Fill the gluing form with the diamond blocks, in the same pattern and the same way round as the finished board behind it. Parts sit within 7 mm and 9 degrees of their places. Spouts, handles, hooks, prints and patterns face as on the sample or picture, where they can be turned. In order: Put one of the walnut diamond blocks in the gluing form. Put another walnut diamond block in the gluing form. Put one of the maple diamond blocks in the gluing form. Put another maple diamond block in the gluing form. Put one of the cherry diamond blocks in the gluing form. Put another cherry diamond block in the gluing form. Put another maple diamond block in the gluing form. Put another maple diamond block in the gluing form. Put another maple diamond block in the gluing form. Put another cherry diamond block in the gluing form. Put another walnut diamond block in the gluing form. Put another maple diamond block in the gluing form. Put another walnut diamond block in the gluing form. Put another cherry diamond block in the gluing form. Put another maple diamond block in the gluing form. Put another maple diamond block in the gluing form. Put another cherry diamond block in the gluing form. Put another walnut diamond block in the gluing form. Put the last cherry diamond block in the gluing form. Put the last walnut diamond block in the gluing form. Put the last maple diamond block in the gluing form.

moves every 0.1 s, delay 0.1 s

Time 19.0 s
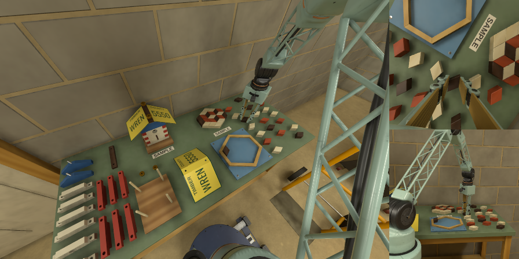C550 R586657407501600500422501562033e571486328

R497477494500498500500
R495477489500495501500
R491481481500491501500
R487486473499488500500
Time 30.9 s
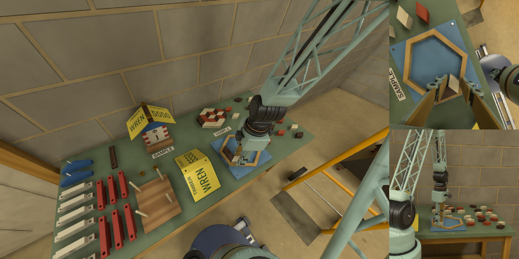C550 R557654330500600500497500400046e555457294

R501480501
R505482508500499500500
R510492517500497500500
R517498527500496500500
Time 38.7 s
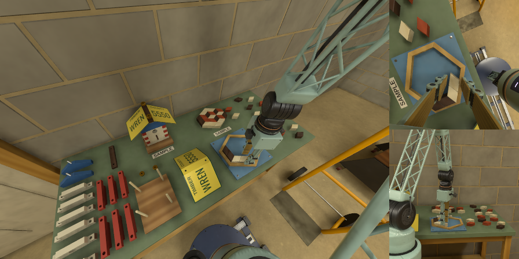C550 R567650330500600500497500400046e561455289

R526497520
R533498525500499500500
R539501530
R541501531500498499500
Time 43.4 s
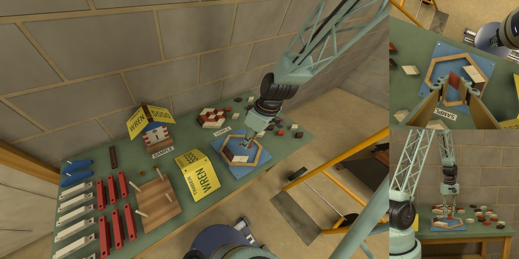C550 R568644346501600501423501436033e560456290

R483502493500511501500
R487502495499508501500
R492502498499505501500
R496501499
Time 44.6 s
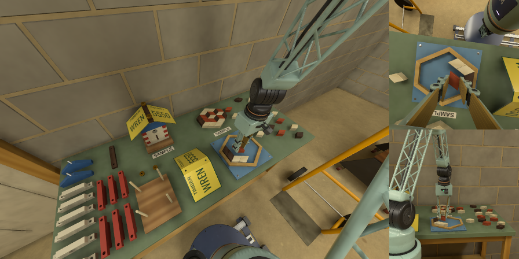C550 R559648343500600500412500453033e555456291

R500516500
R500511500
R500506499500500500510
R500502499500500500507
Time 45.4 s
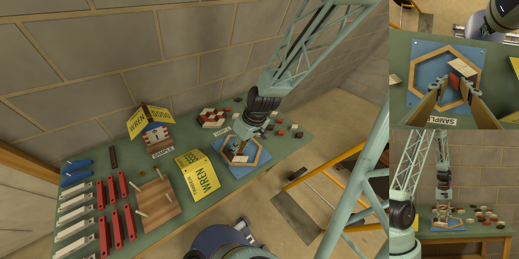C550 R559654343500600500412500453040e556460298

R501486501
R510490506
R519500511
R516506509
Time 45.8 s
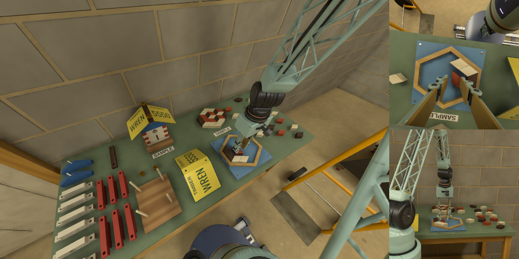C550 R562651344500600500412500452040e557458295

R505505502
R497503496
R494503493
R492502489
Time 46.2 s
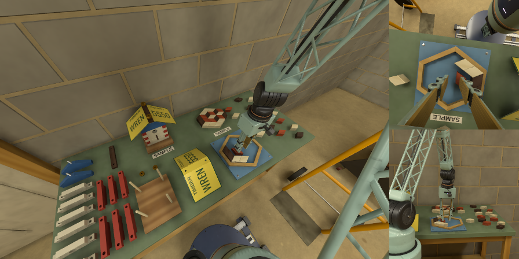C550 R564652345500600500412499453040e559460297

R491502489
R494502493
hold
R499503499
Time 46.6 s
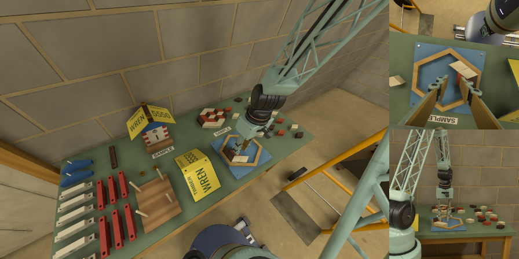C550 R561652342500600500412500453040e557459295

hold
R499501499
R500495499
R501489501500499500506
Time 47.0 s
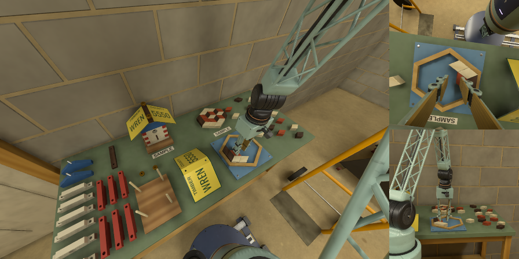C550 R561651341500600500412500453040e557459295

R506488507501497500500
R514493515500495500500
R522498524500493500500
R529500531500490500500
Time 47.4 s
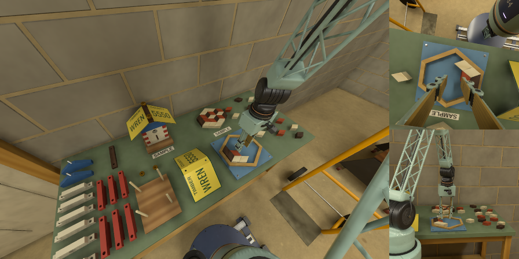C550 R565647346500600500415500448046e559457293

R533500535500488499500
R535500538500488499500
R536500538501488499500
R536501539502488499500
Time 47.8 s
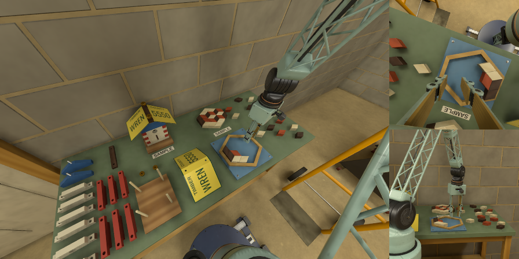C550 R578647359499600499424498435046e567462300

R536500538502487498500
R536500539501487498500
R536500539501488498500
R536501539502488498500
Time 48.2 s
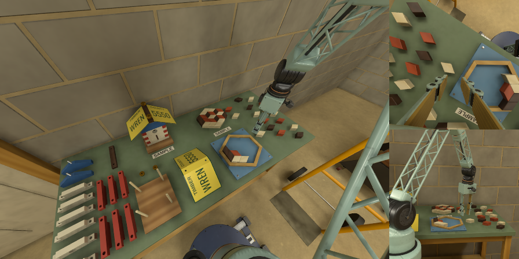C550 R595647378499600498440498420046e576469308

R536501539502487499500
R536502538502487499500
R533504536502489498500
R529505531502490498500
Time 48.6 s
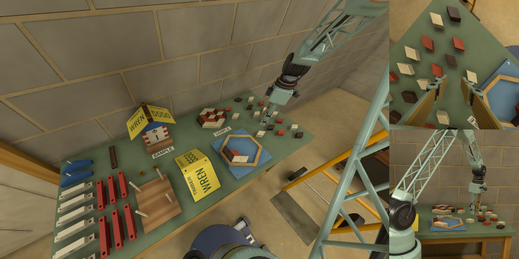C550 R611648395498600498456498410046e584478317

R523506525502492498500
R517506518502494499500
R509505511
R505504506502499498500
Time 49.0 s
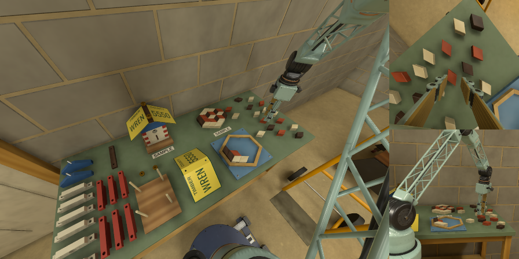C550 R620650405499600498467498406046e591486323

R502502503502499498500
hold
hold
hold
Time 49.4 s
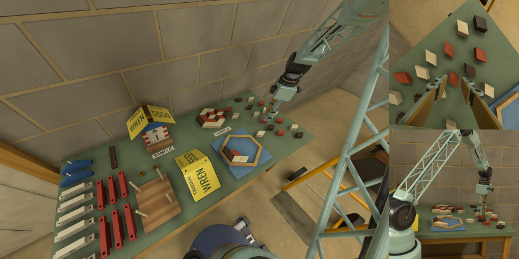C550 R621651406500600500468500405046e591487324

hold
R499511500
R499521501500501500479
R499519501
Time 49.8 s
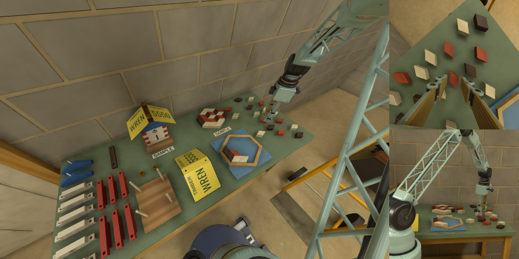C550 R621654406500600500467500405046e591488325

R499507500
hold
R500501500
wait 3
R500499500
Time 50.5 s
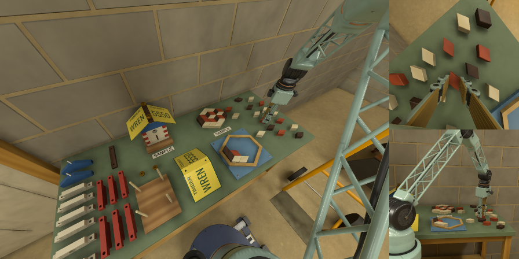C550 R621657406500600500467500406033e591490327

R500492500
R499483499
R495477495500501500500
R489477491500503500500
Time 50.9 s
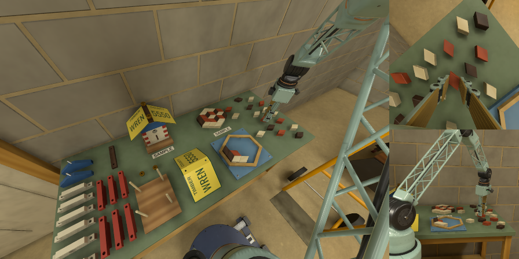C550 R620652406500600500467501406033e591488325

R480481484499506501500
R472486477499509501500
R464492471499511500500
R460495468499513500500
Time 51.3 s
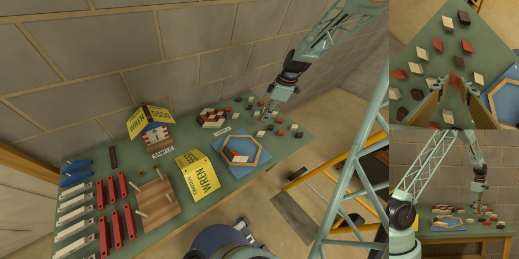C550 R612646399500600501458501409033e585479317

R459498467499513501500
R460499466498513502500
R459500466498513502500
R459501466498513502500
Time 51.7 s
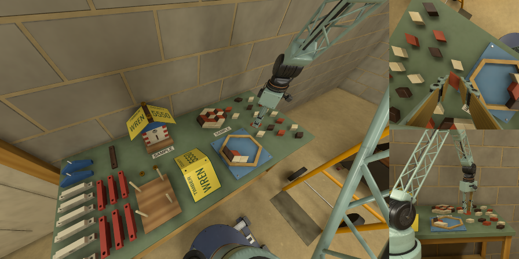C550 R593644383501600502439502421033e575470309

R459500466498513502500
R459500466499513502500
R459500466499513501500
R460500467498512501500
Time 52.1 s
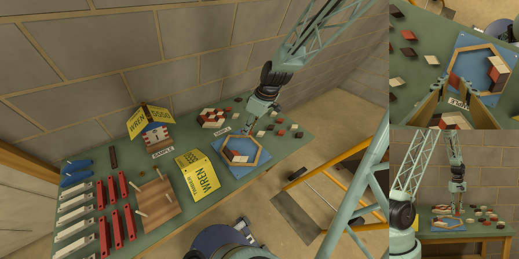C550 R574644368501600502424502435033e565463302

R462501469498511502500
R467502473498511502500
R474502479498509502500
R481502485499506502500
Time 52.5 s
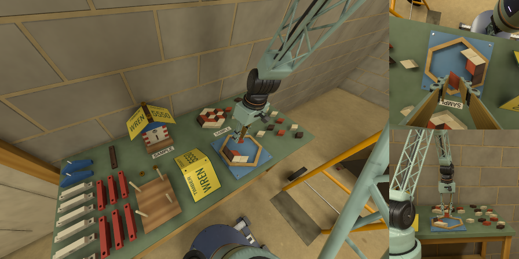C550 R559645355502600501414502449033e555458295

R488502491499503502500
R494502495499502501500
R498501499499501501500
hold
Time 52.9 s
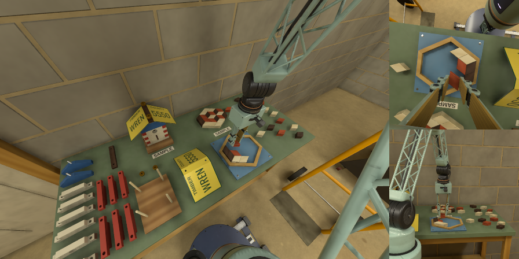C550 R554646351501600500412501453033e552457294

R500500500
hold
hold
R500508500
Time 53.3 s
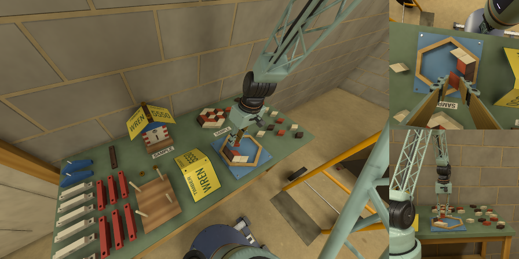C550 R554646351500600500412500453033e552458294

R500516500
R500519501
R499516500
R499511500
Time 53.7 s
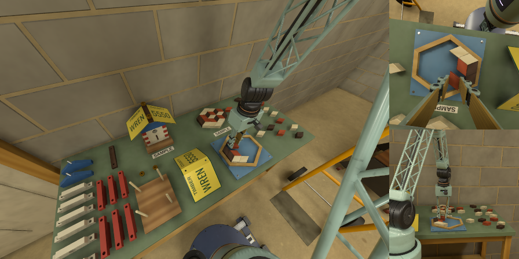C550 R554652351500600500412500453033e553461299

R500506500501500500510
R500501499500500500507
R500501500
hold
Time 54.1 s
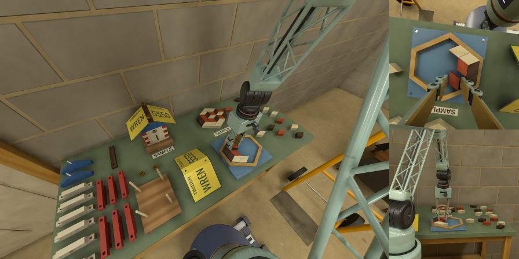C550 R554654351500600500412500453043e553462302

R500499500
R500492500
R502486501
R511490506
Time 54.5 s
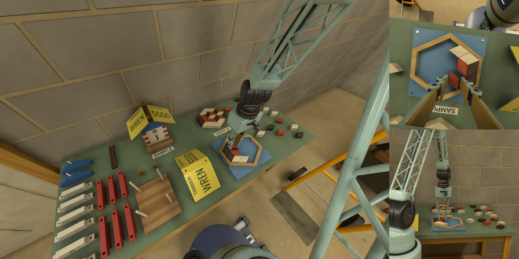C550 R554652351500600500412500453040e553462301

R519500510
R515506508500500500500
R505505502
R498503497
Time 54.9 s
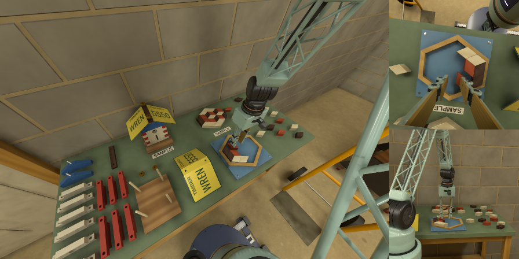C550 R560652354499600500412499452040e556462301

R495503494
R492502490
R491502489
R493503492
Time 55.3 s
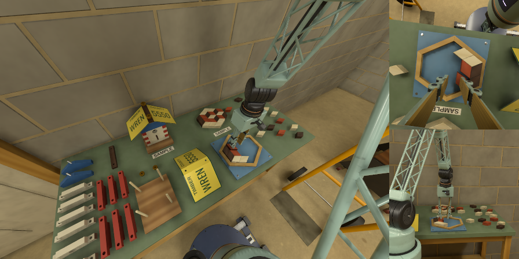C550 R557652351500600500412500453040e555461300

R497503497
hold
hold
R500495499
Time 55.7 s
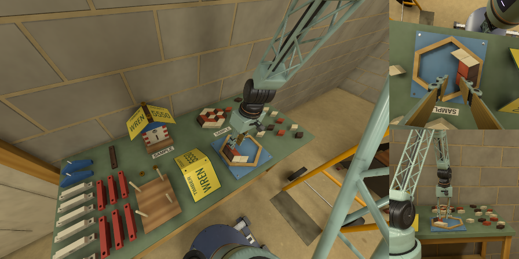C550 R556652350500600500412500452040e554461299

R500489500500501500506
R502488507500503500500
R504494517500507500500
R507498526500511500500
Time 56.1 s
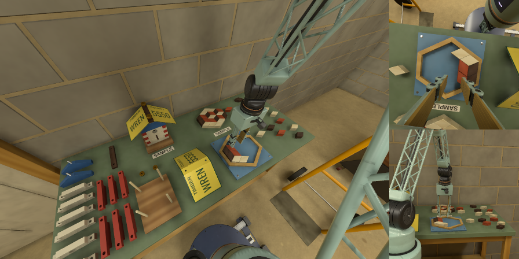C550 R557648352500600500410500456046e554459296

R508499533500514500500
R510500538500516499500
R510500541500517499500
R511500541501518500500
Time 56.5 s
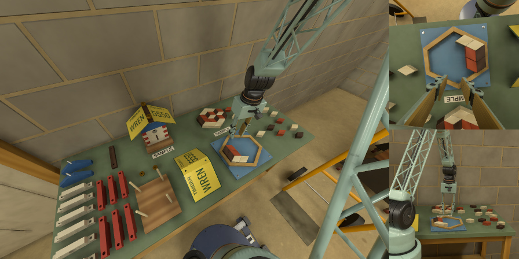C550 R561647367500600499403500477046e556463303

R511501541502518500500
R511501541502518499500
R510500542502518499500
R511500542502518499500
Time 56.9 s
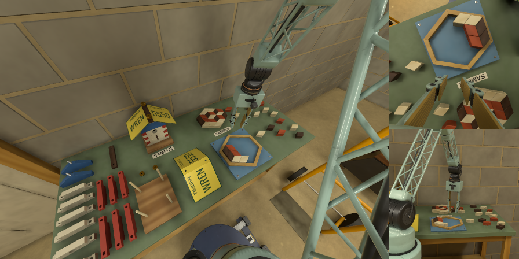C550 R565647385500600499400500504046e559470312

R511500541502517500500
R510502541502517500500
R511502541502518499500
R510503538502516499500
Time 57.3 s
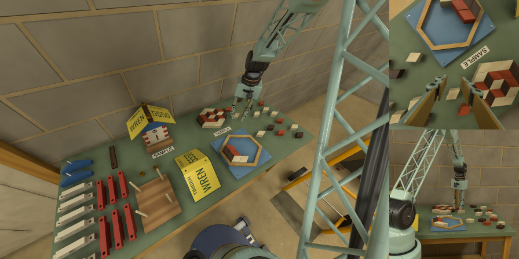C550 R570648404500600499405500531046e561478321

R509504534502514500500
R507506527502511500500
R505507519502508499500
R503505511502505499500
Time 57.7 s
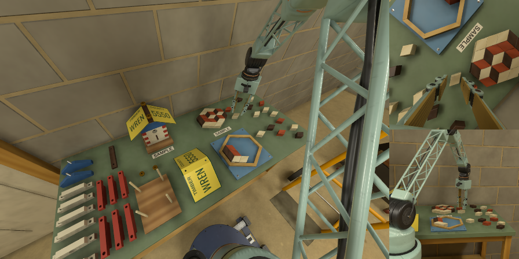C550 R574650417500600498413501549046e563486330

R501503506502503500500
R501502503
hold
hold
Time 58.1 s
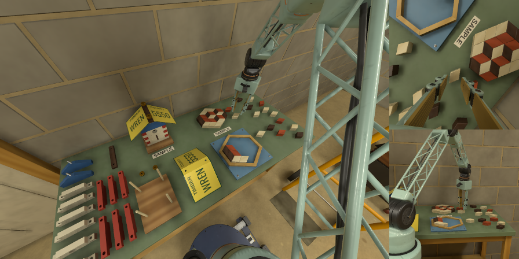C550 R574651420500600500415500553046e564488332

hold
hold
hold
R499511498
R498520498500500500479
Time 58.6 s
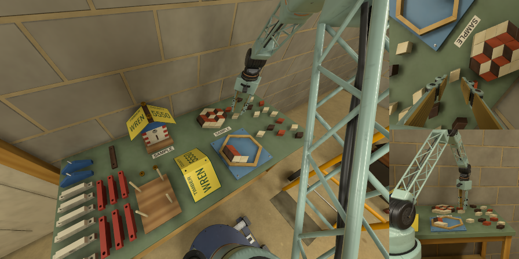C550 R574651420500600500415500553046e564488331

R499518499
R500507499
R500501500
hold
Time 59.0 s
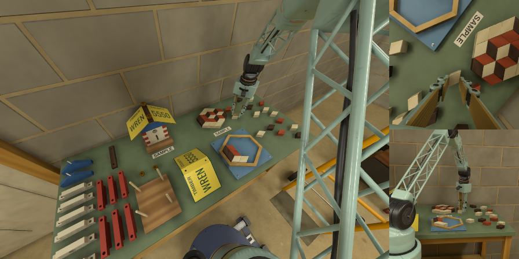C550 R574657419500600500415500553034e564491334

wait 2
R500501500500500500490
R500499500
R500492500
R500483499
R498478493
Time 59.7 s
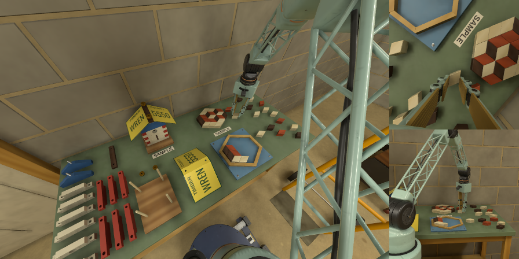C550 R574656419500600500415500553033e564490333

R495478486
R491481475
R488486465
R486492456
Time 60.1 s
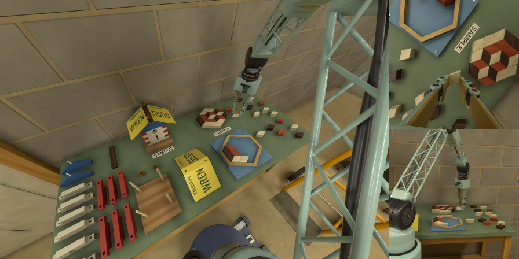C550 R572647413500600501415500553033e562482326

R484495450
R482498448
R482499448
R483500449
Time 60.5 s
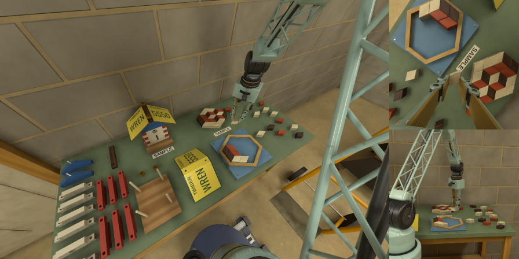C550 R566644395501600502415499553033e558471313

R483501449
R484501453
R486501459
R489502467
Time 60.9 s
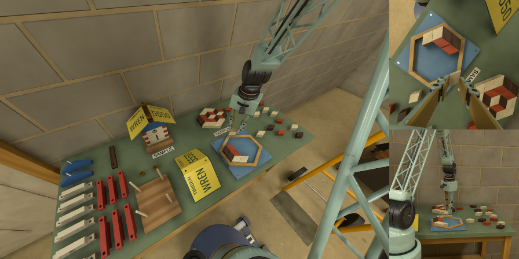C550 R557645370501600502415499553033e554462302

R492503476
R495503486
R497502493
R499500498
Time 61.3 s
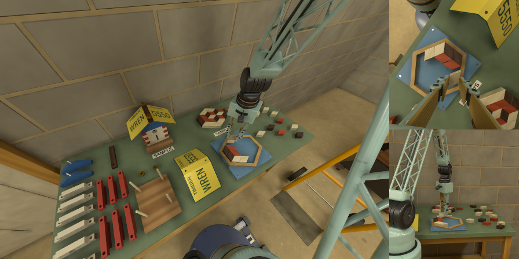C550 R554646359500600501415500553033e552460298

hold
R500500500
hold
hold
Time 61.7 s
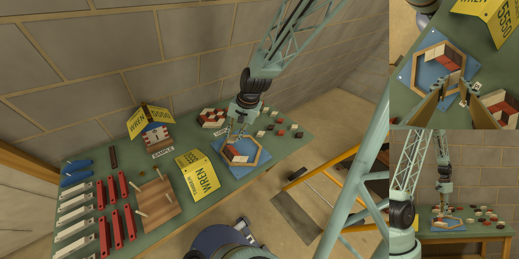C550 R553646358500600500415500553033e552460298

hold
R500508500
R500515500
R500516500
R500511499
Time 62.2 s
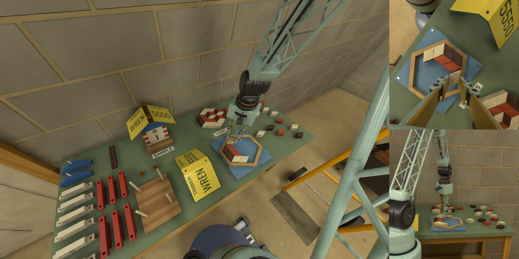C550 R553648358500600500415500553033e552462301

R498509498
R496509498
R497506498
R498503499500499500513
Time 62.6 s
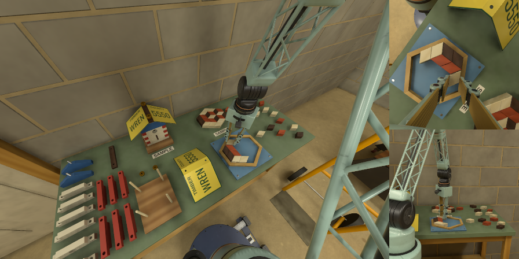C550 R552654358500600500415500553033e551464304

R499501499
R500501500500500500500
hold
hold
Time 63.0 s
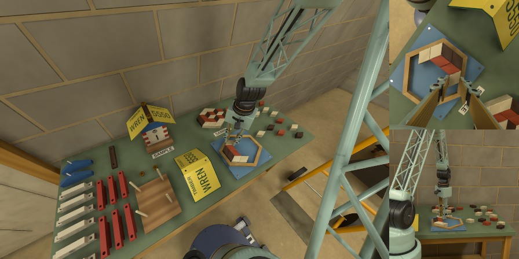C550 R552654358500600500415500552033e551464305

hold
hold
hold
hold
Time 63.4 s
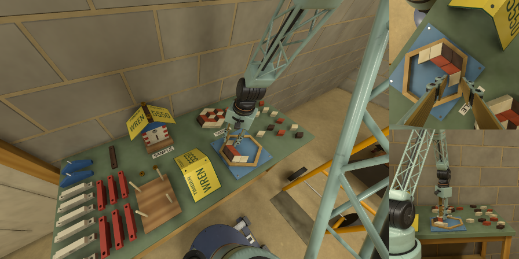C550 R552654358500600500415500552046e551464305

hold
R500489500
R501480500
R505482501500504500500
R511492504500507500500
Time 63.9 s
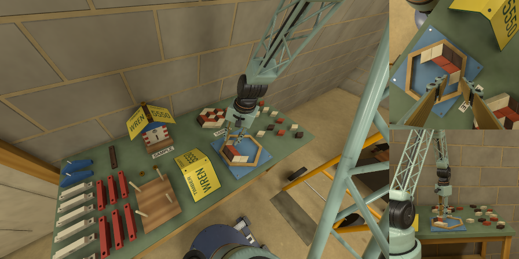C550 R552650358500600500415500552046e551462301

R518497506499511500500
R523499508500514500500
R527501510500517500500
R528500509500518500500
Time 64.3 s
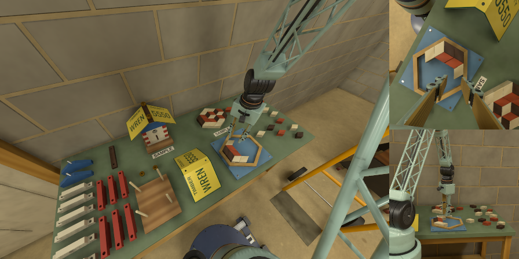C550 R559648360500600500424500565046e556461300

R529500510500518499500
R529500510500518499500
R529500509500518499500
R529500510501518498500
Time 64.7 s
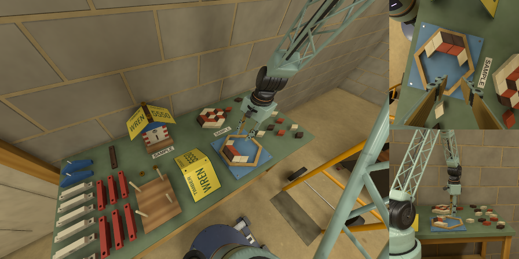C550 R572647364499600500445500584046e563463302

R528500510501517498500
R528500510500517499500
R529500510500518499500
R529501510500518499500
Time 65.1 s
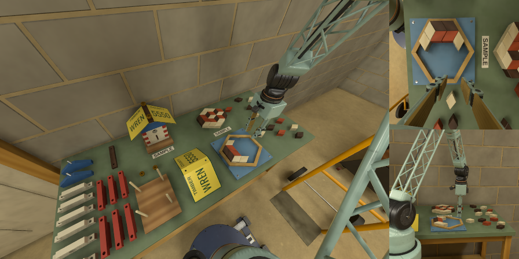C550 R584647369499600500470500595046e570465304

R529501509501518499500
R529501509501518498500
R526502509500516498500
R523504509500514499500
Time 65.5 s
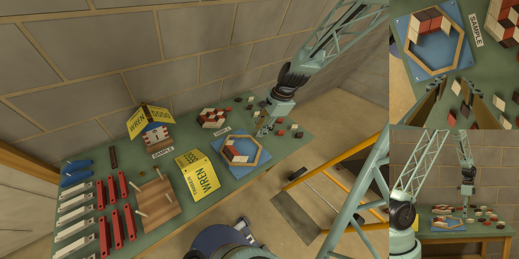C550 R597648373499600500497500600046e578468306

R518506506500511499500
R513506504501508499500
R508505503501505499500
R505503501501503499500
